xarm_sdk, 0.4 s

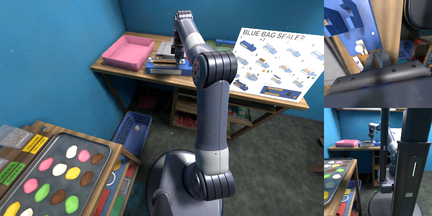R 624 224 854, 0 0 -100, -99 -17 0, 21. Base. Head 14 56. Camera 30 171 1269, 53 14 -84, 24 -97 0
arm.set_servo_cartesian([624.2, 223.9, 853.9, -179.8, -0.1, -80.1])
arm.set_gripper_position(164)
base.move(0.0, 0.0, 0.0)
head.move(14.1, 56.0)

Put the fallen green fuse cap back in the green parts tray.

arm.set_servo_cartesian([605.2, 221.9, 895.2, -179.8, -0.1, -95.6])
